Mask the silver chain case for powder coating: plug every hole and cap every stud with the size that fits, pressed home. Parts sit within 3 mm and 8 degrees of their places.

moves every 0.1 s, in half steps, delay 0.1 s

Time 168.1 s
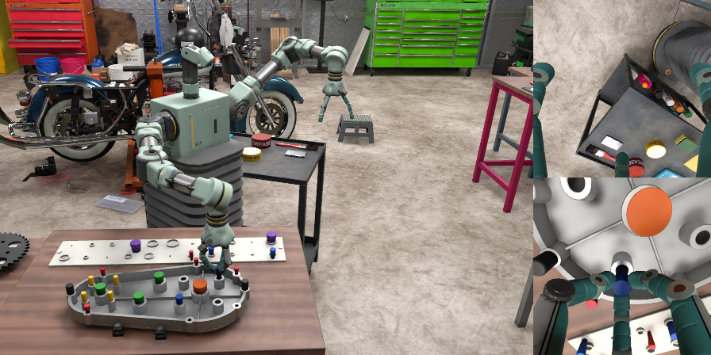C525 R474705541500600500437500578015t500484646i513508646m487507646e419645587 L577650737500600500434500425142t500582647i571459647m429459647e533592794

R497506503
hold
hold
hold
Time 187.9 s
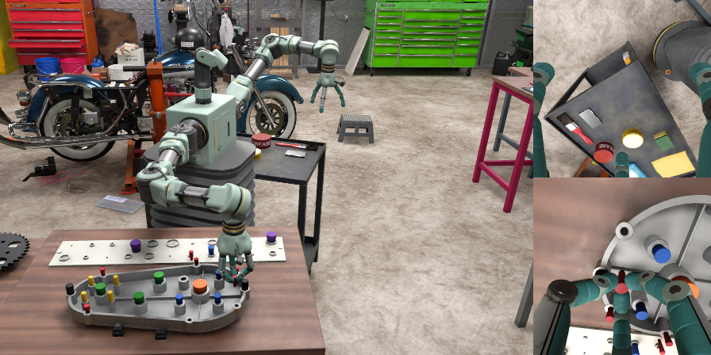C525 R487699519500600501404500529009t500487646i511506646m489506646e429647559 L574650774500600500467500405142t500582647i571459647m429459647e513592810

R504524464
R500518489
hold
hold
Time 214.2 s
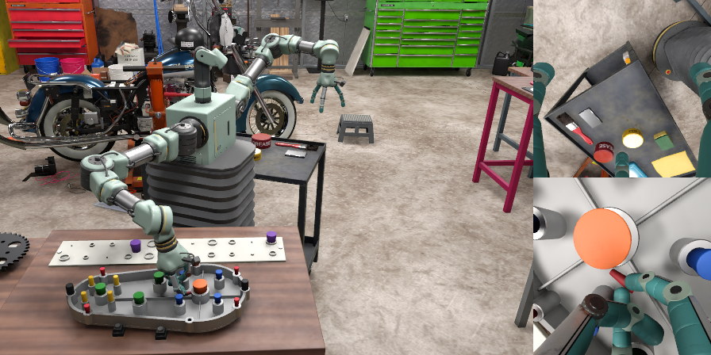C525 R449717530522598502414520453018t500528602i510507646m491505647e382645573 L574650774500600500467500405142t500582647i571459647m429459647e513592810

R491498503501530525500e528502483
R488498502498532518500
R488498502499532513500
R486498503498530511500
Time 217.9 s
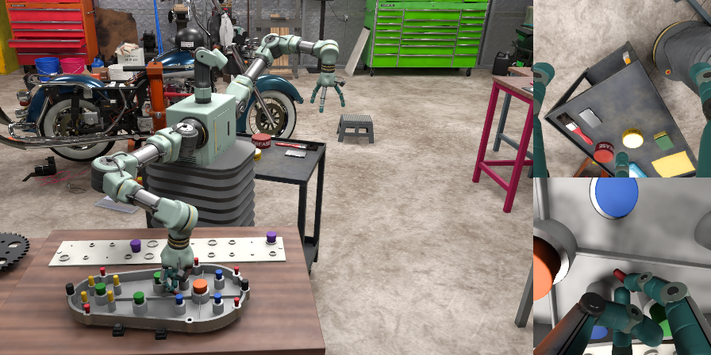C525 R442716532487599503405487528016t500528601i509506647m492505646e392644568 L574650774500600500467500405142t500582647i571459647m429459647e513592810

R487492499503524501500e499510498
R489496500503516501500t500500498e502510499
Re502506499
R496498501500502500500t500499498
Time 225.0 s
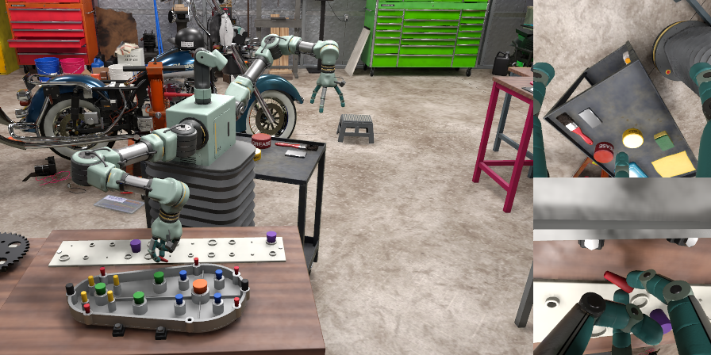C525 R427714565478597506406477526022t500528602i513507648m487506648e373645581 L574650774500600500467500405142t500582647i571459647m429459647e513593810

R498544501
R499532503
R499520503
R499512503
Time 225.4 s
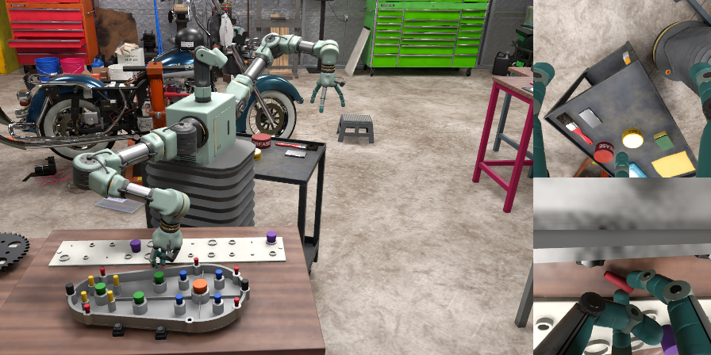C525 R427722565478597507406477526022t500528602i513507648m487506648e374647580 L574650774500600500467500406142t500582647i571459647m429459647e513592810

R498506501
hold
hold
Rt500500499
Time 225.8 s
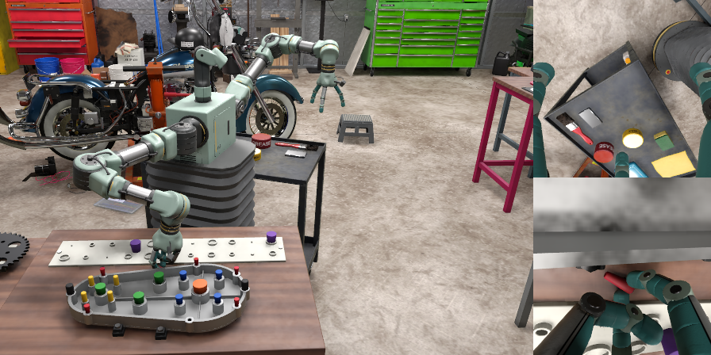C525 R427723565478597506406477526022t500528602i513507648m487507648e374647580 L574650774500600500467500405142t500582647i571459647m429459647e513592810

hold
Rt500500499i502501500m498501500
Rt500500499
hold
Rt500500501i502501499m498501500
Rt500500502i502501500m497501501
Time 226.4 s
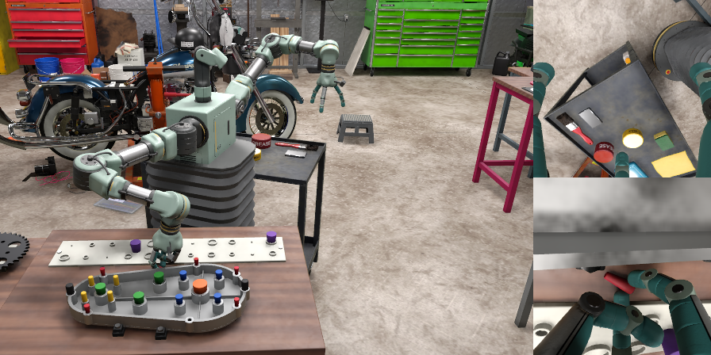C525 R427723565478597506406477526024t500528600i514508647m487507648e374647580 L574650774500600500467500405142t500582647i571459647m429459647e513592810

Rm497502501
Rm498501501
Rt500500499m499500501
Rm501499500
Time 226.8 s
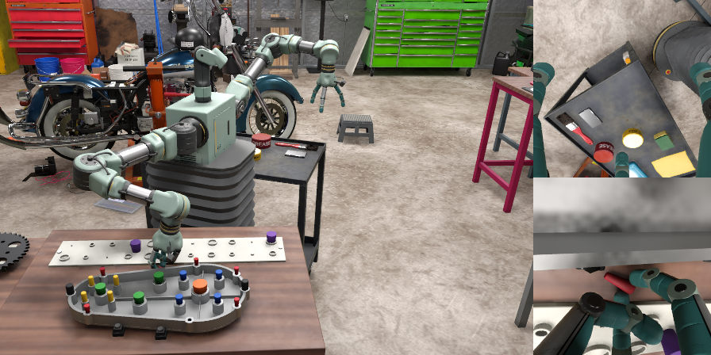C525 R427723565478597506406477526026t500528602i516508647m485508648e374647580 L574650774500600500467500405142t500582647i571459647m429459647e513592810

Rm502499500
hold
Rt500500501
hold
Rm500500501
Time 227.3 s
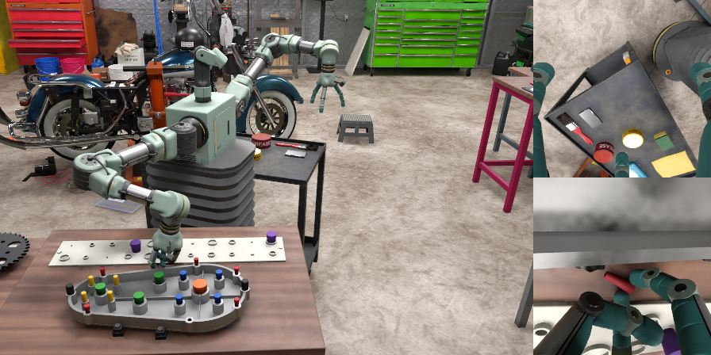C525 R427723566478597507406477526025t500528602i516508647m487507648e374647580 L574650774500600500467500405142t500582647i571459647m429459647e513592810

R498498501499500496500m499500500
R496492501494500485500t500500499m498500500
R494486502490502472500m498501500
R491480505488504462500m498501500e428526571
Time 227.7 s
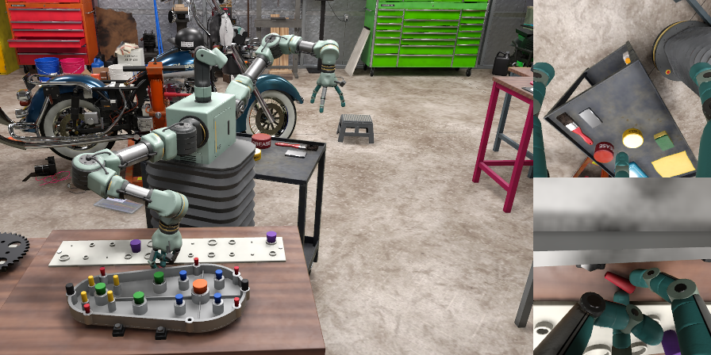C525 R427723565483598505405482526025t500528602i516508647m486507648e373647581 L574650774500600500467500405142t500582647i571459647m429459647e513592810

R491478505487504458500t500500501i500501500m498502500e422540584
R491484505487504458500
R491488505487504458500m498502500
R492494503487504458500
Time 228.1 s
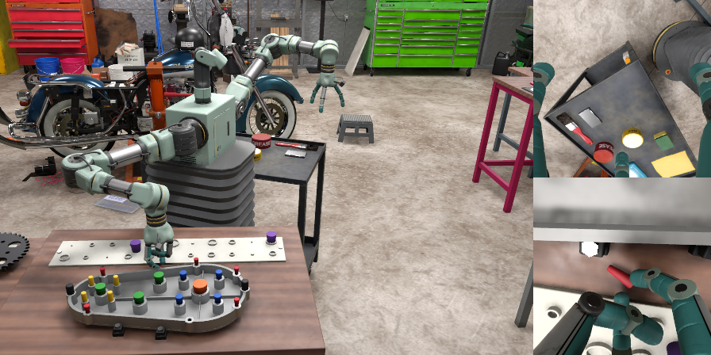C525 R426720566507600497405507529027t500528602i516509647m484509648e360653594 L573650774500600500467500405142t500582647i571459647m429459647e513592810

R492498503487504458500t500500499i501500499
R492498503487504458500e460572600
R491498503487504458500m500501499e468562597
R491500505489502464500t500500501e468494574
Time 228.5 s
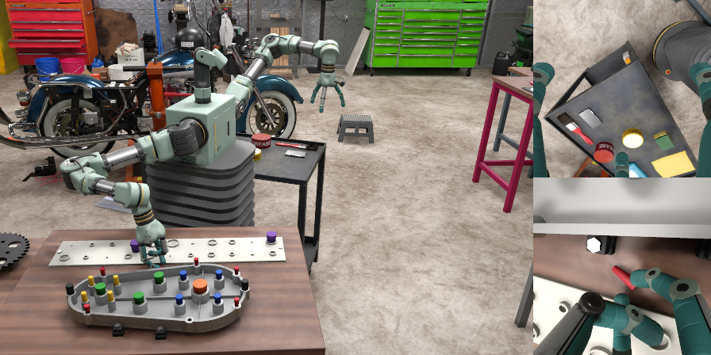C525 R426720566531594489410533530029t500528601i516509646m482510648e351663611 L574650774500600500467500405142t500582647i571459647m429459647e513592810

R493500505491502469500m500500499e470414541
R493498505493504475500m501499499e478364515
R494498502491504471500e491364505
R494498502489504466500t500500499e498380505
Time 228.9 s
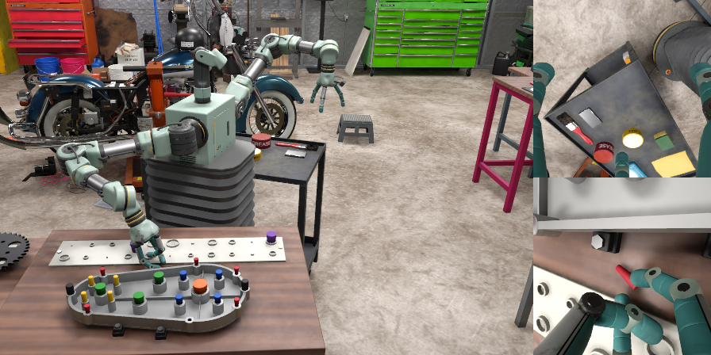C525 R425720567547587483418550529029t500528603i517509646m483510647e346655620 L574650774500600500467500405142t500582647i571459647m429459647e513592810

R491498499488504468500e502418506
Re500454506
Rt500500501
R497498499499502496500
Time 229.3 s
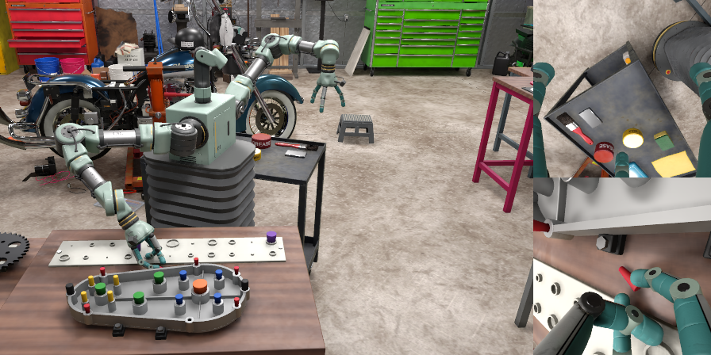C525 R425719566560577478428564527028t500528602i517509646m483510647e346638621 L574650774500600500467500405142t500582647i571459647m429459647e513592810

R500498500
hold
Rt500500499
hold
R498502501
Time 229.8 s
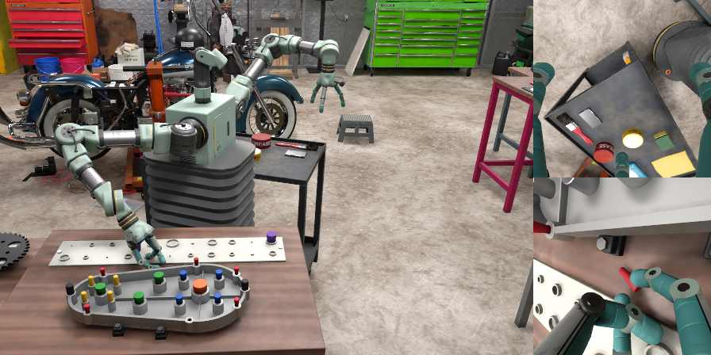C525 R425719566560577477429564528028t500528602i517509646m483510647e346638621 L574650774500600500467500405142t500582647i571459647m429459647e513592810

R497510499500498500500e503498490
R497516497t500500501e506496483
R497514497e509492479
R497508499e506492487
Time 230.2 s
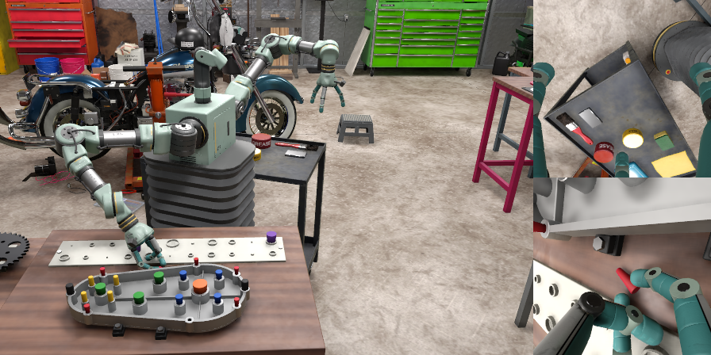C525 R425721566560577477428564527028t500528602i517509646m483510647e346638620 L574650774500600500467500405142t500582647i571459647m429459647e513592810

R498504501t500500499
Rm499502500
Rm498504501
Rt500500501m498506501
Rt500500501m497506502
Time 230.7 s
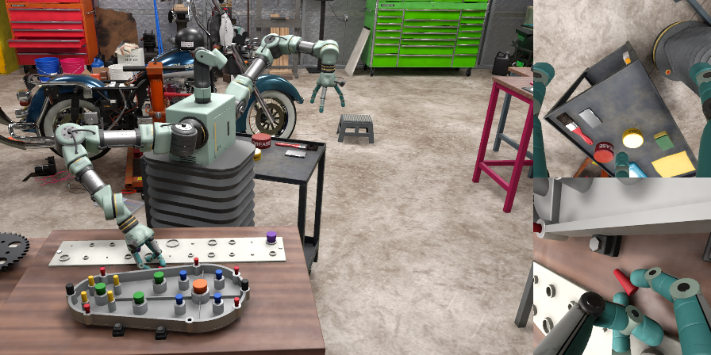C525 R425722566560577478428564527027t500528602i517509646m485508646e347637618 L574650774500600500467500405142t500582647i571459647m429459647e513592810

Ri498499500m500503501
hold
Rt500500499
Ri498499500
Ri498499500
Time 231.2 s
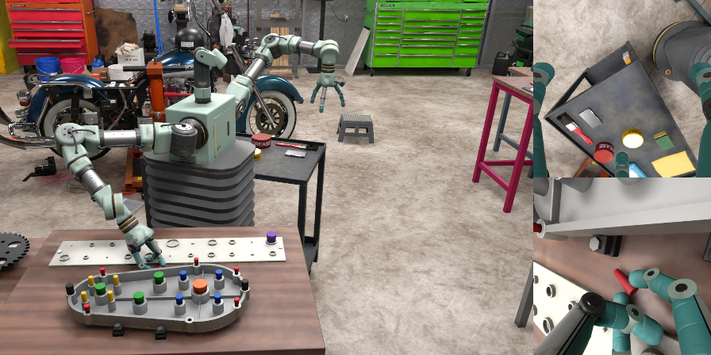C525 R425722566560577478428564527026t500528602i515508646m485508646e347637618 L574650774500600500467500405142t500582647i571459647m429459647e513592810

Rt500500501
Rt500500501i498499500
Ri498499500
Ri498499500
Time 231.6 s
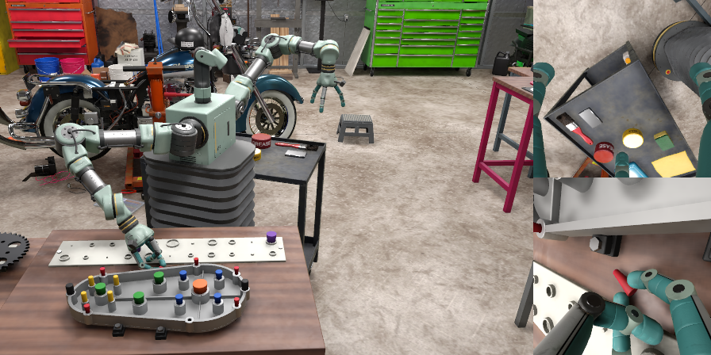C525 R425722566560577478428564527024t500528603i513507646m485508646e347637618 L574650774500600500467500405142t500582647i571459647m429459647e513592810

Rt500500499i498499500
Ri498499500
Ri498499500
Ri498499500
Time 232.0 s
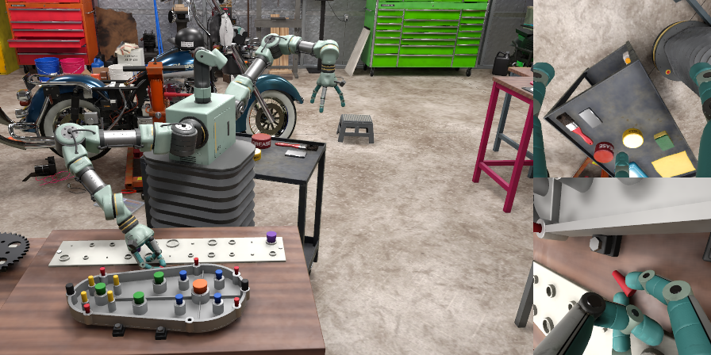C525 R425722566560577478428564527023t500528602i511506647m485508646e347637618 L574650774500600500467500405142t500582647i571459647m429459647e513592810

Rt500500501i498499500
Ri498500500
Rt500499499i497500500
Rt500499500
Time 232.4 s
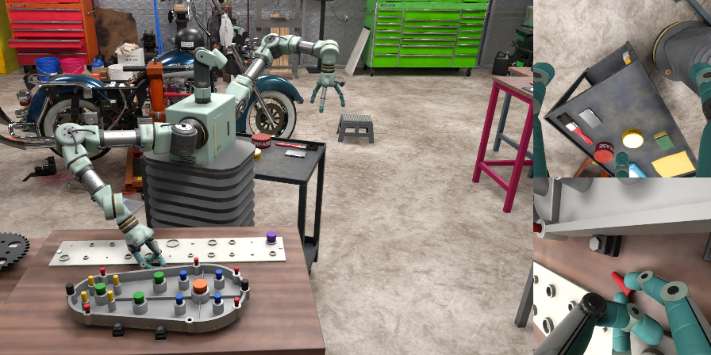C525 R425722566560577478428564527022t500528602i510505647m485508646e347637618 L574650774500600500467500405142t500582647i571459647m429459647e513592810

R497500497t500499499m500502500
R495500493t500500498i497500500e502496495
R494500489t500501499e505490490
R494500489i497500499e505490490
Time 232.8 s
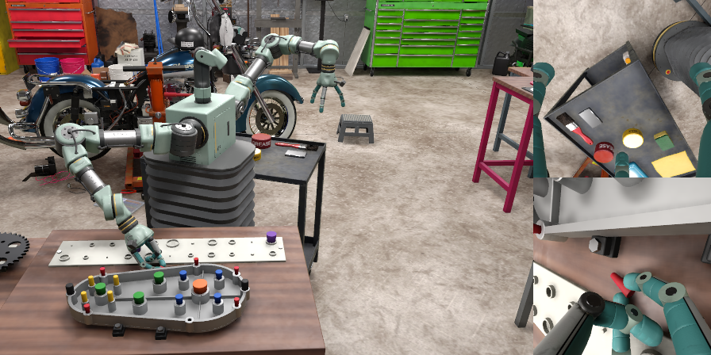C525 R425722565560577478428564527021t500527600i509505648m484508646e347637618 L574650774500600500467500405142t500582647i571459647m429459647e513592810

R495498491i496499498
Rt500499500i496498498m501502500
Ri496497497
Ri497497498
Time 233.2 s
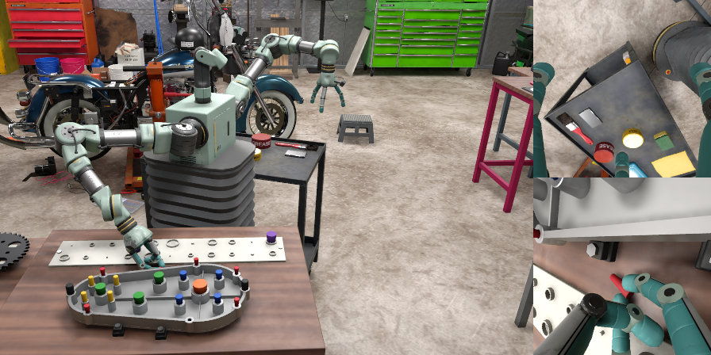C525 R424722564560577478428564527021t500528601i507504647m482508646e348636617 L574650774500600500467500405142t500582647i571459647m429459647e513592810

R498500501t500500499
Ri502501500m500505501
Rm500504501
Ri501502500m500503501
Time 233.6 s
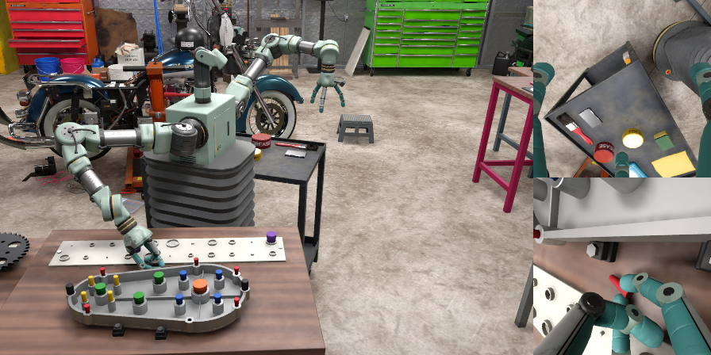C525 R424722564560577478428564527020t500527600i507503646m482509647e348636617 L574650774500600500467500405142t500582647i571459647m429459647e513592810

Ri501502500
Rt500499500i502502500
hold
Ri502501500
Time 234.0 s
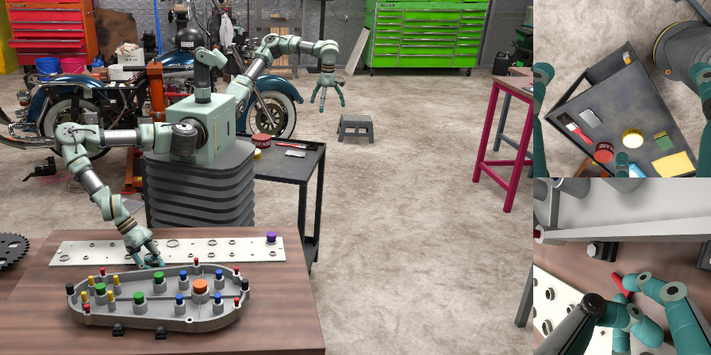C525 R424722564560577478428564527022t500527600i509505646m482509647e348636617 L574650774500600500467500405142t500582647i571459647m429459647e513592810

Rt500500499i502501500
Ri502501500
Rt500500498i502501500
Rt500500499i502501500
Ri502501500
Rt500501501
Rt500501502i502501500
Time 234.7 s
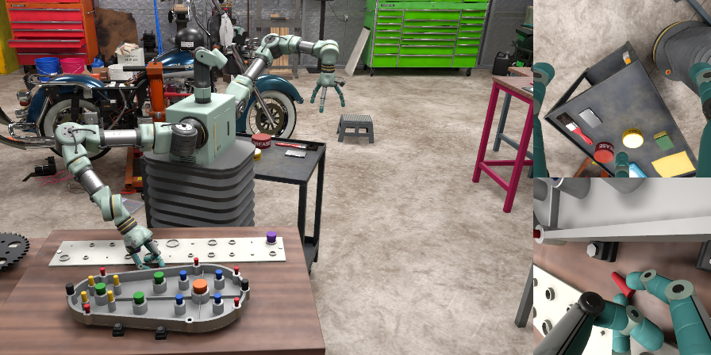C525 R424722564560577478428564527025t500527599i513507646m482509647e348636617 L574650774500600500467500405142t500582647i571459647m429459647e513592810

Rt500501502i502501500
R500496500501496504500t500501502i503501500
R501490502505490509500t500501503
R504486505512482515500
R507486506516478520500i501501500
R507490506513482517500t500500499i501501501
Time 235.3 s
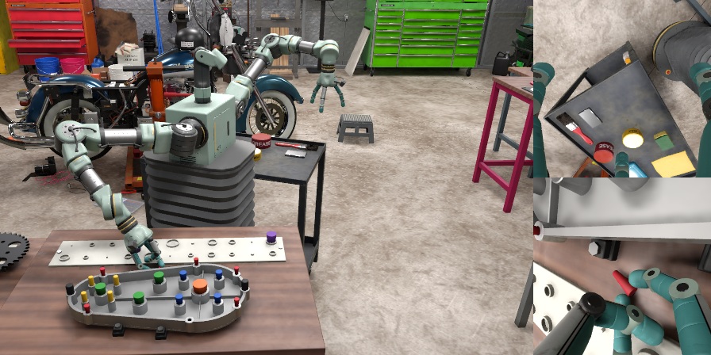C525 R425721564558580483424560526029t500529602i516508646m483511647e349633614 L574650774500600500467500405142t500582647i571459647m429459647e513592810

Rt500499499
hold
Rt500500501
hold
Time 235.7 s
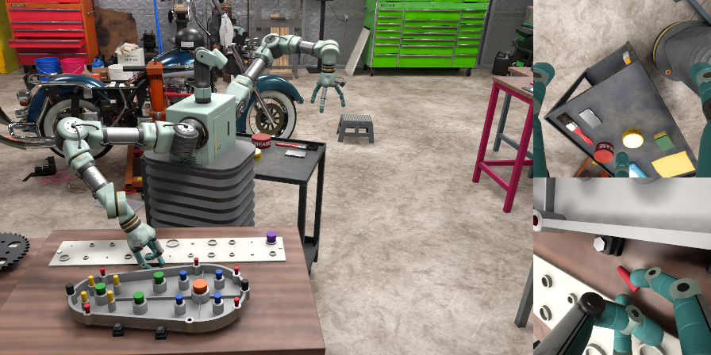C525 R426720565553585492418553523029t500528601i517509647m482511647e353629609 L574650774500600500467500406142t500582647i571459647m429459647e513592810

hold
hold
R499498498t500500499
hold
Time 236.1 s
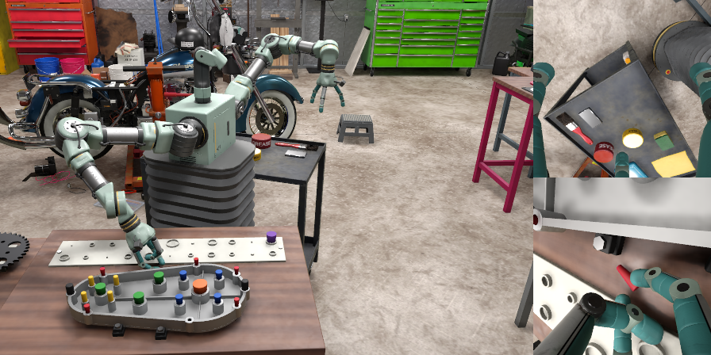C525 R425720565553585492418553523030t500528603i517509647m482511647e352629609 L573650774500600500467500405142t500582647i571459647m429459647e513592810

hold
Rt500500501
Rt500500501
R498498501
hold
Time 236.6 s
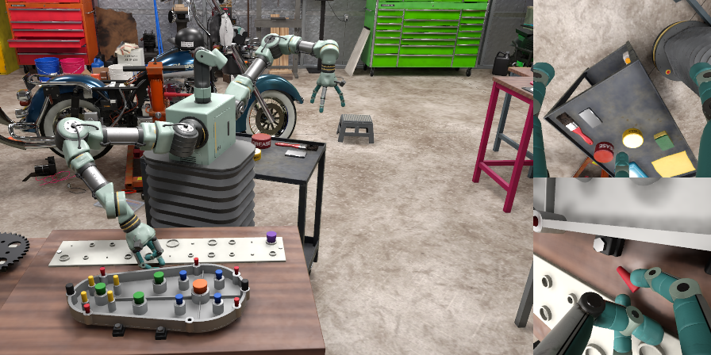C525 R425720565553585492418553523030t500529602i517509647m482511647e353629609 L574650774500600500467500405142t500582647i571459647m429459647e513592810

Rt500500499i498500500m502499500
Rm502498499
hold
Rt500500501
Rt500500501m501499500
hold
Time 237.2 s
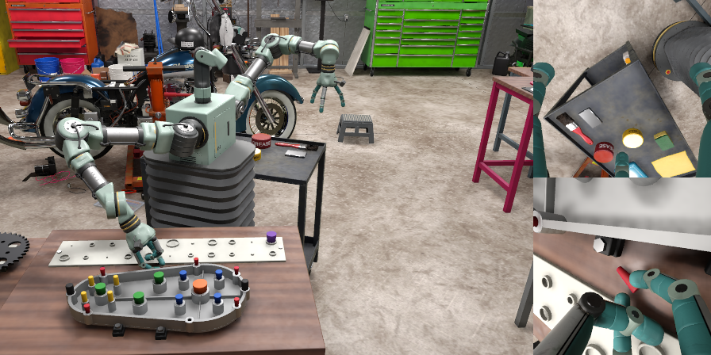C525 R425720565553585492418553523027t500529602i515509647m484509647e353629608 L574650774500600500467500405142t500582647i571459647m429459647e513592810

hold
Rt500500499
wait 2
R496504500500508500500t500500501
R496510500500514500500t500500501
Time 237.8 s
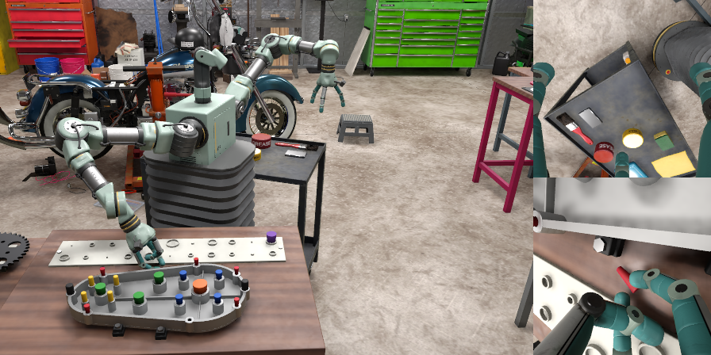C525 R425720565553585492418553523026t500529602i515509647m485509647e353629608 L574650774500600500467500405142t500582647i571459647m429459647e513592810

R496512500500514500500
R498508501
R498504501t500500499
hold
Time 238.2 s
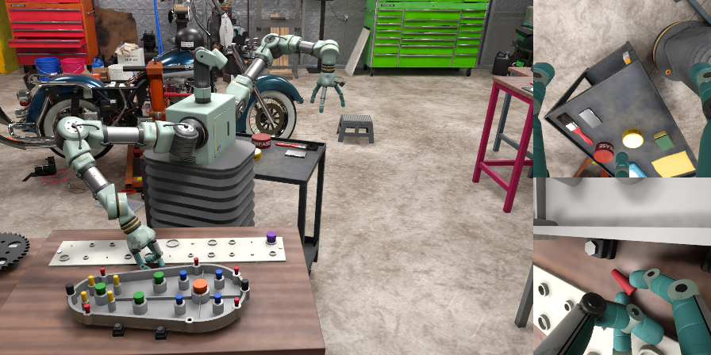C525 R425722564552585488420553528026t500529603i515509647m485509647e353628608 L574650774500600500467500405142t500582647i571459647m429459647e513592810

hold
Rm502499500
Rt500500501i498499500
hold
Rm502499500
Rt500500499i499499500
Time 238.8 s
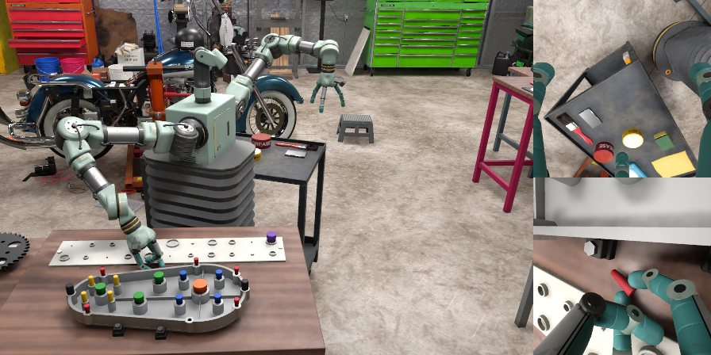C525 R425722564552585488420553528024t500529603i514508646m486508647e353628607 L574650774500600500467500405142t500582647i571459647m429459647e513592810

Ri499499500m502499500
Rm502499500
Rt500500501i498499500
Rm502499500
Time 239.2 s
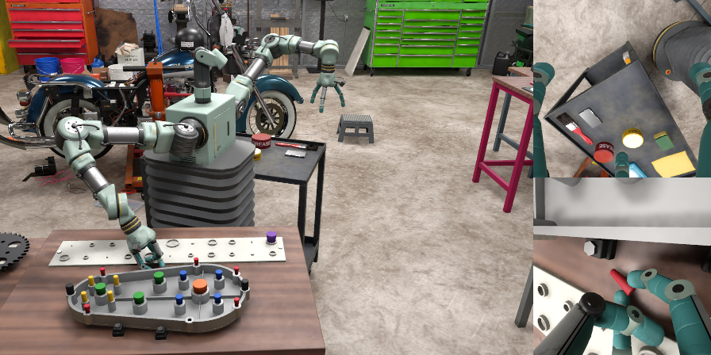C525 R425722564552585488420553528023t500529602i514507647m487507647e353628607 L574650774500600500467500405142t500582647i571459647m429459647e513592810

hold
Rt500499500
hold
hold
R498496501
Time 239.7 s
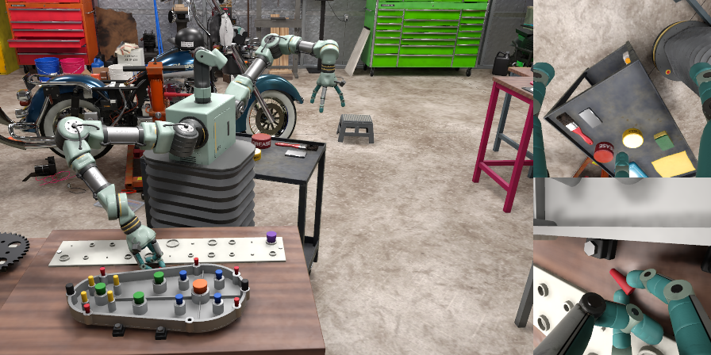C525 R425722564552585488420553528022t500528602i513506647m487507648e353628607 L574650774500600500467500405142t500582647i571459647m429459647e513592810

R498492501
R498488501
R498482501
R498476501
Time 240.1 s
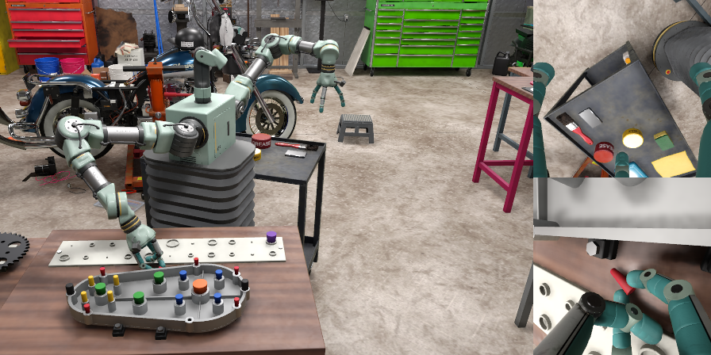C525 R425721564552585488420553528022t500528603i513507647m487507648e353628608 L574650774500600500467500405142t500582647i571459647m429459647e513592810

R499470503
R499464503
R497464503
R498472501
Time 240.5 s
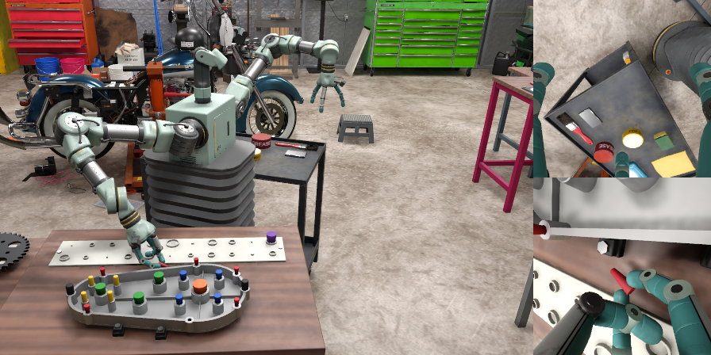C525 R425716564552585488420553528022t500528602i513506647m487507648e353625610 L574650774500600500467500405142t500582647i571459647m429459647e513592810

hold
hold
hold
hold
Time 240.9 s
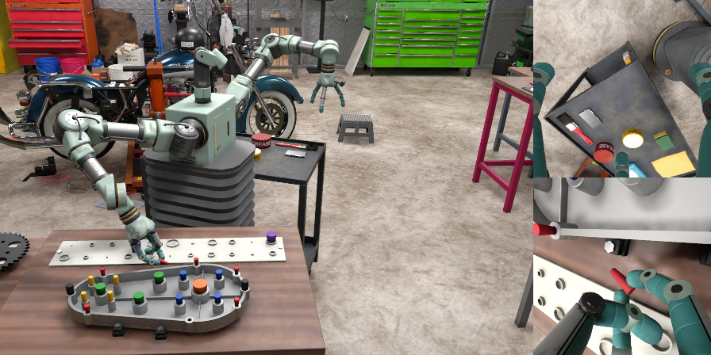C525 R425714565552585488420553528022t500528603i513507647m487507648e353624611 L574650774500600500467500405142t500582647i571459647m429459647e513592810

R496488501
R496478501499500503500
R498464501495492510500
R500454500491482521500
R505442496485472529500
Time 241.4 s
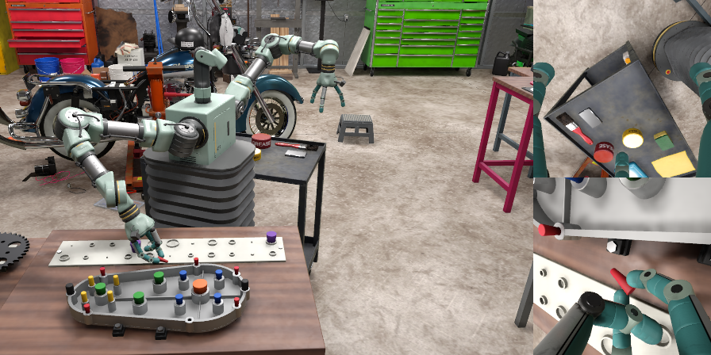C525 R425711564550586488419552527022t500528602i513507647m487507648e353621612 L574650774500600500467500405142t500582647i571459647m429459647e513592810

R508436488484470532500
R518442474484470532500
R525452457484472532500e561446456
R531464446484470532500e569456445
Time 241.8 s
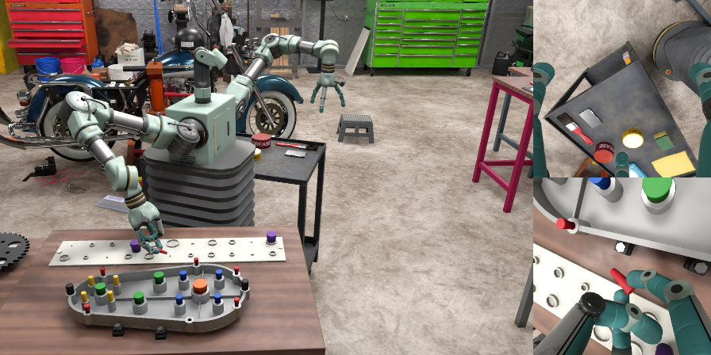C525 R426701563536592487408537509022t500528603i513507647m487507648e362607608 L574650774500600500467500405142t500582647i571459647m429459647e513592810

R533474439484470532500e573464439
R534482436484470532500
R536486436481472530500
R538490435481472530500
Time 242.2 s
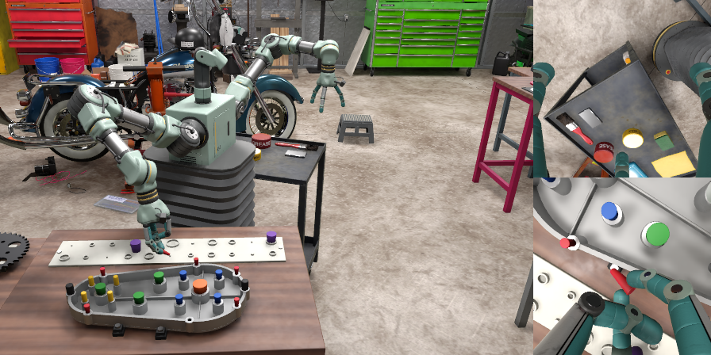C525 R431697552520597484402519489022t500528602i513507647m487507648e374600598 L574650774500600500467500405142t500582647i571459647m429459647e513592810

R537492437481470530500
R536494436484470532500
R536496436484470532500
R536498436482472532500
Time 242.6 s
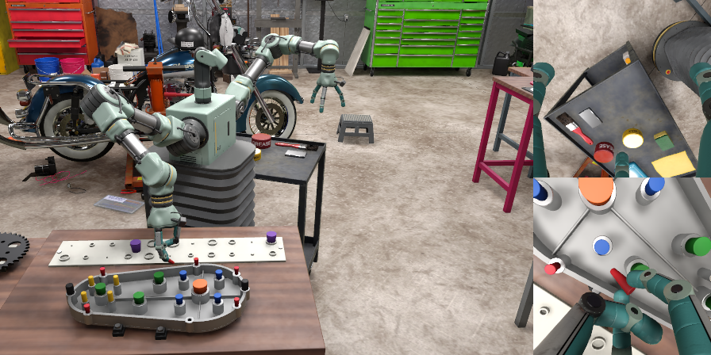C525 R438695541505597476404498471022t500528603i513506647m487507648e388597588 L574650774500600500467500405142t500582647i571459647m429459647e513592810

R536498436482472532500
R537498437482472532500
R537498437484470532500
R535498438483470530500
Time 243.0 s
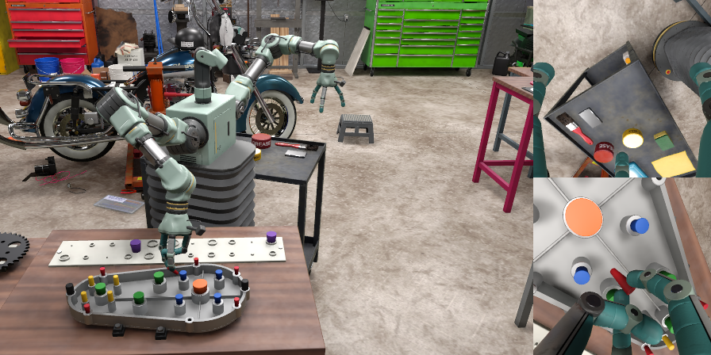C525 R444695529491594467413476456022t500528602i513506647m487507648e402597580 L574650774500600500467500405142t500582647i571459647m429459647e513592810

R535500438481470530500
R535502438481470530500
R535504438482470532500
R535506438484470532500
